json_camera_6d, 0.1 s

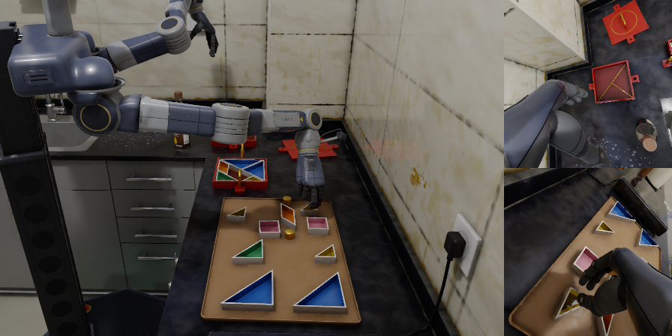R 179 99 1208, -2 85 52, 7 52 -85, 10, tips 15 34 125, 23 59 126, 7 59 125, -10 40 66, -21 39 59. L -203 -460 1591, -35 90 27, -84 -17 -51, 96, tips 15 12 123, 21 -106 124, 4 -106 125, -13 -107 122, -28 -104 102. Base. Camera 684, 0 -89 -45
{"right": {"position": [0.179, 0.099, 1.208], "rotation": [0.998, -0.022, 0.067, 0.069, 0.521, -0.851], "gripper": 0.010, "thumb": [0.015, 0.034, 0.125], "index": [0.023, 0.059, 0.126], "middle": [0.007, 0.059, 0.125], "ring": [-0.010, 0.040, 0.066], "little": [-0.021, 0.039, 0.059]}, "left": {"position": [-0.203, -0.460, 1.591], "rotation": [0.416, 0.409, -0.812, -0.841, -0.166, -0.515], "gripper": 0.096, "thumb": [0.015, 0.012, 0.123], "index": [0.021, -0.106, 0.124], "middle": [0.004, -0.106, 0.125], "ring": [-0.013, -0.107, 0.122], "little": [-0.028, -0.104, 0.102]}, "base": [0.000, 0.000, 0.000]}

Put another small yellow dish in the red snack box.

{"right": {"position": [0.178, 0.115, 1.217], "rotation": [0.998, -0.024, 0.058, 0.062, 0.522, -0.850], "gripper": 0.010, "thumb": [0.015, 0.034, 0.125], "index": [0.023, 0.059, 0.125], "middle": [0.007, 0.059, 0.125], "ring": [-0.010, 0.040, 0.066], "little": [-0.021, 0.039, 0.059]}, "left": {"position": [-0.203, -0.460, 1.591], "rotation": [0.416, 0.409, -0.812, -0.841, -0.166, -0.515], "gripper": 0.096, "thumb": [0.015, 0.012, 0.123], "index": [0.021, -0.106, 0.124], "middle": [0.004, -0.106, 0.125], "ring": [-0.013, -0.107, 0.122], "little": [-0.028, -0.104, 0.102]}, "base": [0.000, 0.000, 0.000]}
